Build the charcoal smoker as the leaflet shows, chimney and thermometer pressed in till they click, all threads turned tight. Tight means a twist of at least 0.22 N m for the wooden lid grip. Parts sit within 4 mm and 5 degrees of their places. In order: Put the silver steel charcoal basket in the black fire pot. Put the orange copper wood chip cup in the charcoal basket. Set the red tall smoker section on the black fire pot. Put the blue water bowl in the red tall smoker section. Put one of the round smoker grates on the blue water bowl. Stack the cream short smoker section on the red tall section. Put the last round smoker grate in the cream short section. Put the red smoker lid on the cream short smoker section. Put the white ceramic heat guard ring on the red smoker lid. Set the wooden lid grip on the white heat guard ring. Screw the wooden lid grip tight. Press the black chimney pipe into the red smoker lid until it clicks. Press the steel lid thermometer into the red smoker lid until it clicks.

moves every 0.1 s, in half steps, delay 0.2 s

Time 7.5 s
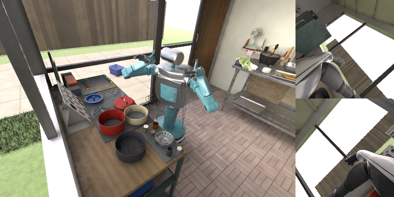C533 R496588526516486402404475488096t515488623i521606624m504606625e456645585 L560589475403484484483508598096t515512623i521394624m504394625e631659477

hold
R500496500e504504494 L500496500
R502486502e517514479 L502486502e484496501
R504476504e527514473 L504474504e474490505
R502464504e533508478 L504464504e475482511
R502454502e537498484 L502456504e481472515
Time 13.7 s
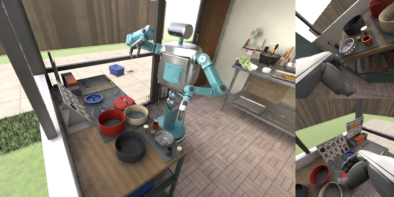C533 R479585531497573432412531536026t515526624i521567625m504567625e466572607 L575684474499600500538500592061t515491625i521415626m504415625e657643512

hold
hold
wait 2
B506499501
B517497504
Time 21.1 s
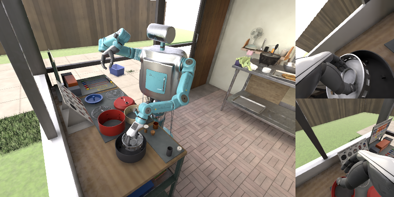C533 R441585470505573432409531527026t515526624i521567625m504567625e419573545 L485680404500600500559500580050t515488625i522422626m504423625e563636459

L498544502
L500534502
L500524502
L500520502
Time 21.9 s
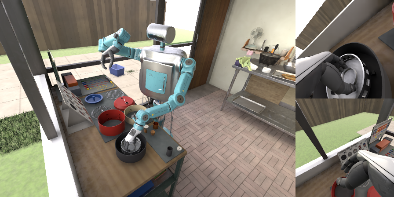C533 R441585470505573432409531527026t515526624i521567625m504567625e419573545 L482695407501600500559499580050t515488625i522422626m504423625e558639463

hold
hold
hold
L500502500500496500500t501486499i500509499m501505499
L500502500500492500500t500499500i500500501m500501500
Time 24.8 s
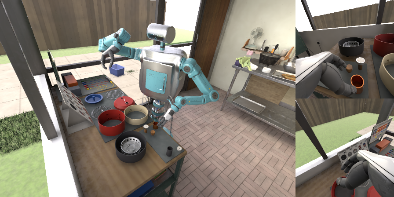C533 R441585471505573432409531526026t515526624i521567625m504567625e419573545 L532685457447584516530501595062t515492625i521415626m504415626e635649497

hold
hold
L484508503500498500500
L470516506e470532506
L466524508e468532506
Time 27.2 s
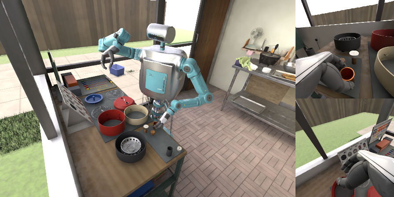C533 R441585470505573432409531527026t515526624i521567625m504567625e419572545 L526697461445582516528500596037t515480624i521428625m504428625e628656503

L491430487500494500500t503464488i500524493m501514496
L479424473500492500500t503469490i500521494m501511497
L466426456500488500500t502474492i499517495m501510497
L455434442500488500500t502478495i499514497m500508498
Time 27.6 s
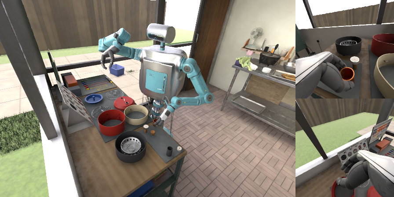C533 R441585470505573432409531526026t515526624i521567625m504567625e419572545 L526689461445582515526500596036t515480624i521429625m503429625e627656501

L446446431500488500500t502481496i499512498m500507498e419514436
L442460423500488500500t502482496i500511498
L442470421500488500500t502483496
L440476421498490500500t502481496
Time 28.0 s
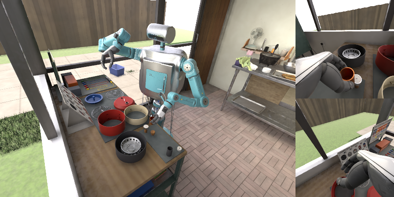C533 R441585471505573432409531527026t515526624i521567625m504567625e419572545 L516674448444582510517500598037t515480624i521428626m504428626e613660490

L440482419498488500500t502477494i499515496m501509497
L440488417500488500500t502474493i499517495
L438496417500488502500t503473493m500510497
L442508421498488502500t503472492i499517495m500510497e430480468
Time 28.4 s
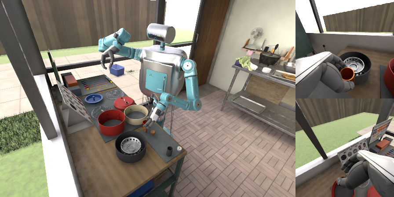C533 R441585470505573432409531527026t515526624i521567625m504567625e419572545 L504668431443582505509500600037t515480624i522428626m504429625e595659479

L446522427498488500500t503471492e437480475
L455536438498490500500e445484487
L464552452498490500500t503472492e456492500
L480560469498490500500
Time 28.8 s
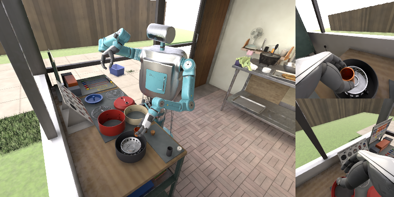C533 R441585470505573432409531527026t515526624i521567625m504567625e419573545 L491670414443582501501499600036t515480624i521429625m504429625e580655472

L491556485498492502500t503473493
L498540496
L500518500500498500500t502474493i499516496m501509497
hold
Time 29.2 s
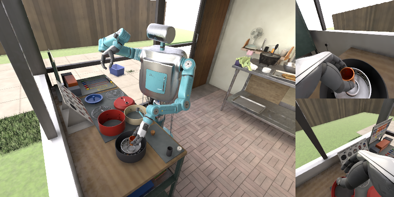C533 R441585470505573432409531527026t515526624i521567625m504567625e419573545 L486681407443582497495500600036t516480624i521429625m504429625e572654473

Lt502476493i500515496
Lt502476494
L500502500
L492514500t502474493e498494494
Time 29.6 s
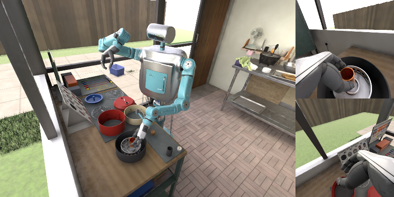C533 R441585470505573432409531526026t515526624i521567625m504567625e419573545 L485683407443582497494500600037t516481624i521429625m504429625e572655474

L484524501502500500500e495490488
L486524499e494492492
L494522502502500500500
L498518502
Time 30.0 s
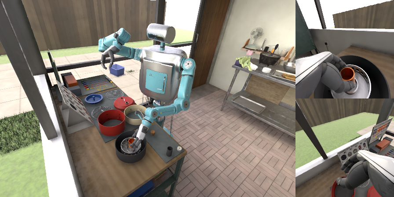C533 R441585470505573432409531527026t515526624i521567625m504567625e419573545 L484686407443582497494499600037t516480624i522429625m504429625e571654473

L500518500
L500518500
L500516500
hold
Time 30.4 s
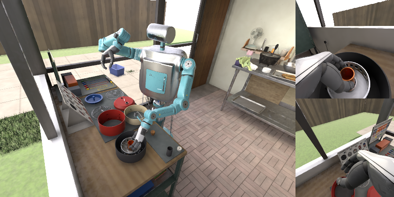C533 R441585471505573432409531527026t515526624i521567625m504567625e419573545 L483690407443582498494498600037t516480624i522429625m504429625e570654473

hold
hold
hold
R490520499e491502514 L500502500500496500500t502480495i499512497m500507498
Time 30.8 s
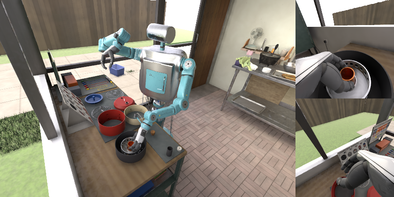C533 R441585470505573432409531526026t515526624i521567625m504567625e419573545 L483692407443582498494499600037t516480624i522429625m505429625e570654473

R482542499502498498500 L500502502500492500500t501493499i500504499m500502499
R476564501 L500502502500490500500t500501500i500499500m500499500
R474580499504498498500 L502498502500490500500t500501500i500499500m500499500
R474588499504496498500 L514480501t500502500i500499500m500499500
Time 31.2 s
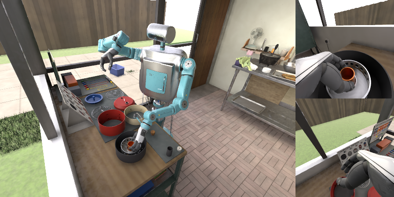C533 R438591470506573432409531526026t515526624i521567625m504567625e418574547 L483692407443582495490499600038t516481624i522428625m504428625e569654474

R474592499504496498500 L526460503502496500500t500502500i500498500m500498500
R474592501504496498500e481542527 L530446510504492500500t500505500i500495500m500494500
R474594501 L521444521506486500500i499494500m500494500e514502497
R474594501502498498500 L500450540510476501500t500502500i499496500e492496496
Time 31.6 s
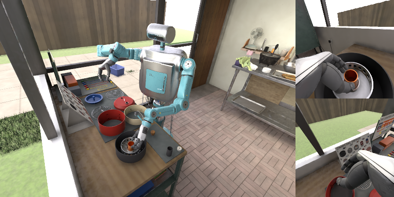C533 R434607470508575434408531525026t515526624i521567625m504567625e413584551 L486688407443582493486498599042t516483624i522426626m504426625e571655475

R474594499504496496500 L479458557514470501500e470490494
R474592499 L463466566514466501500e450486499
R476592501504498498500 L456472568514464501500e433488513
R476594501504498498500 L452476570516464503500e423492526
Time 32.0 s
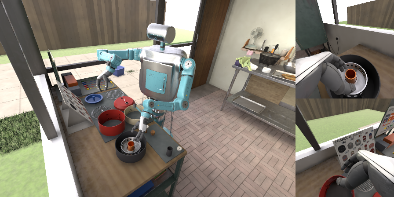C533 R428629470511577437408533523026t515526624i521567625m504567625e410593556 L486677416444582489468490594051t516487624i521420626m504420625e571655474

R476594499504496498500 L452478570516464505500e422490532
R476594499 L452480570514464507500e429480526
R476592501502498498500 L452480568514464507500e435470515
R478586501502498498500 L454486568512466507500e441468511
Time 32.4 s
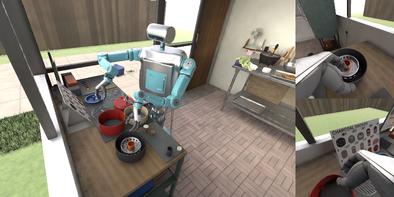C533 R423649470514578439408533522026t515526624i521567625m504567625e410602559 L476672431445582484445479581051t516487624i521420626m504420625e556653479

R482578499502496498500 L457494562512468507500e447470511
R488562499 L465506552510472509500e457476514
R494546500502498500500 L474516541508476506500e469484512
R498524500 L487512523504486504500e484490509
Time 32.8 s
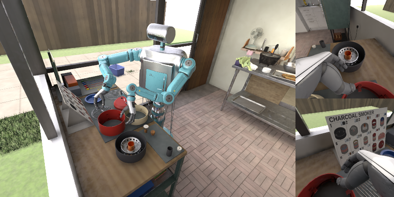C533 R419667470516579441408534521026t515526624i521567625m504567625e410609560 L467670444446581477428470563051t516487624i521420626m504420625e544647482

L494504508502496502500e494496504
hold
hold
R500500500
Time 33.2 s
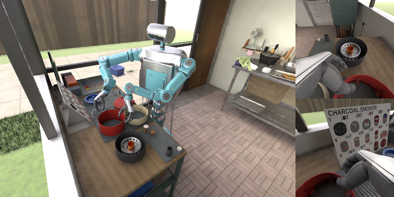C533 R418672470516580442408534520026t515526624i521567625m504567625e411611560 L464672448446580474424466556051t516487624i521420626m504420625e539644484

R500508500 L500508500t500493500i500506500m500506500
R500524500 L502524502t500488500i500511500m500511500e509502490
R500536498 L502536502t500494500i500503500m500501500e513500485
R500538498 L500536500t501483497i500510498m500505499e511498485
R500534500 L500534502502502500500t499498500i500505500m500505500e509496488
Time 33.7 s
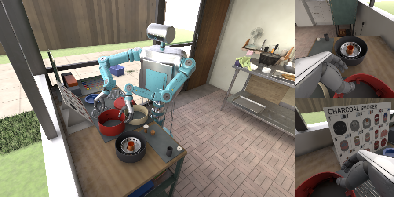C533 R418674470516580442408534520026t515526624i521567625m504567625e411612560 L464674449446580474424466556040t516481624i521426626m504426626e540645483

R500532502 L500532502t499499500m500505500e507496486
R500524502 L500524500t500498500i500502500m500501500e505496490
R500512500 Lt502481495i499512497m500505498e502498494
L500502500t500499500i500502500m500502500
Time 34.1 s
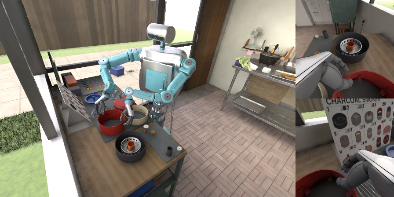C533 R418681470516580442408534521026t515526624i521567625m504567625e412615559 L464681449445580475425466556026t515473624i521433625m504431625e542644480

R500500500 Lt499507502i500496501m500500501
Lt499511503
Rt500502500i500498500m500498500 Lt500501501i500502500m500502500
Rt500504500i500496500m500496500 Lt500494500m500505500
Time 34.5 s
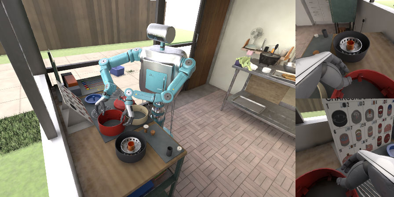C533 R418683470516580442408534520026t515526624i521567625m504567625e412616559 L464683449445580475425466556019t516469623i521437625m504434625e542644480

Ri500496500m500496500 Lt500493500i500505500m500505500
Rt500503500i500496500m500496500 Lt500494500i500504500m500505500
Rt500503500i500496500m500496500 Lt500495500i500504500m500505500
Rt500503500i500496500m500496500 Lt500495500i500505500m500505500
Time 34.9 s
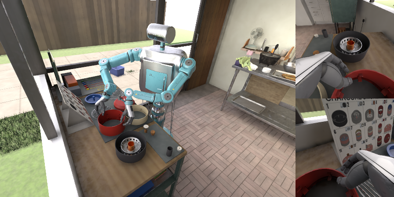C533 R418683470516580442408534520019t515529624i521563625m504564625e412616559 L464683449445580475425466556015t515468625i521438625m504437626e542644480

Rt500503500i500496500m500496500 Lt500495500i500504500m500505500
Rt500503500i500495500m500496500 Lt500500499i500505500m500506500
Rt500503500i500495500m500496500 Lt500500499i500505500m500506499
Rt500503500i500495500m500495500 Lt500498499m500503499
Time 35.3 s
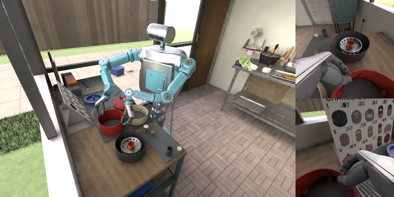C533 R418683470516580442408534520012t515532624i521559625m504560625e412616559 L464683449445580475425466556006t515464625i521443625m505442626e542644480

Rt500503500i500495500m500495500 Lt500491498i500502499m500501499
Rt500503500m500495500 Lt501485495i500505497m500502498
Rt500502500i500498499m500500499 Lt502481494i499508496m500504498
Rt500508497i499495497m500499498 Lt501483494m500505497
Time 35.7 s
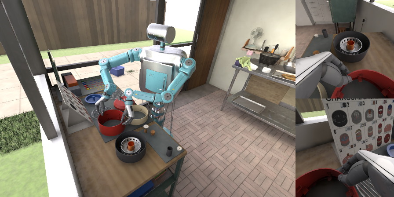C533 R418683470516580442408534520003t516536624i521553626m504554625e412616559 L464683449445580475425466556002t515463625i521447626m504447625e542644480

Rt501514495i499492496m500497498
Rt501515494i499491496 Lt501485494
R500496500m500496499 L502496500
R500478500500502500500 L502478498e503490486
R500454498 L500454494e502474470
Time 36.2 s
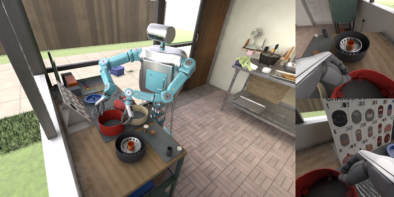C533 R418683470516580442408534521000t515537624i521552625m504553625e412616558 L464683449446580475425466556000t515461624i520447625m504446625e542644480

R500430492500504498500t502514495m501496498 L501430484500504502500e502454452
R505418482500506498500 L501418472500506502500e505436440
R512414461500506500500 L507414448500508500500e511430437
R521420443500506500500 L516420429502508500500e521436439
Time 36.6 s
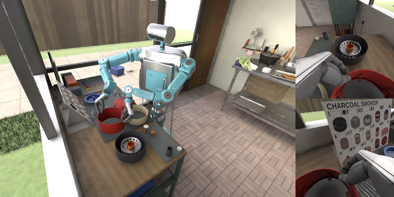C533 R418675469515580442409534522000t515537624i521551625m504553625e412613558 L464675447445580475425466557000t515461624i520447625m504446625e542639474

R536430432500506500500 L532430418502508502500e537452444
R552444431498508500500 L548444416500508502500e553470451
R573460444498508500500 L570460432500508500500e571488454
R588474465500506500500 L583472450500508500500e584500458
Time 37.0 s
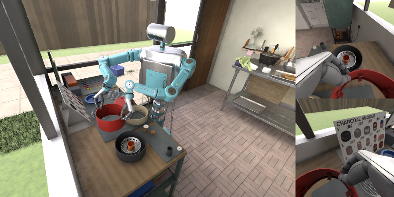C533 R422659458512580441410533527000t515537624i521551625m504553625e415607547 L467659434444580478428466561000t515461624i520447625m504446625e546626462

R589484485500506498500 L586484472500506502500e586508466
R580492500498506498500 L577492490500506502500
R563508511498504500500 L562506501
R547516512500502500500 L544514504500504500500
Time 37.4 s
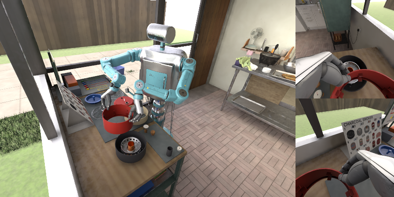C533 R439652450509580441411533532000t515537624i521551625m505553625e424605533 L483653423443580481431466564000t515461624i520447625m504446625e562625454

R526514509500502498500 L524514503
hold
hold
hold
